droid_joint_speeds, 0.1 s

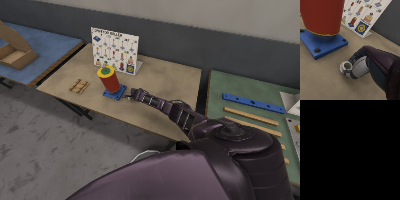R joints 34 15 -54 64 8 -43 78, 583 -49 16, 12 35 -93, 95 -33 0, 15, tips 13 20 105, 13 57 105, 6 37 56, -8 34 51, -17 33 46. Torso joints 767. Base. Camera 115 -26 693, 49 -19 -85, -36 -93 0

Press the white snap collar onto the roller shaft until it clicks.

[0.13, 0.18, -0.26, 0.34, 0.14, -0.24, 0.21, 0.99, 0.000, 0.000, 0.000, 0.000, 0.000, 0.000, 0.000, 0.000, 0.000, 0.000, 0.000, 0.000, 0.000, 0.000, 0.000, -0.010, 0.000, 0.000, 0.00]
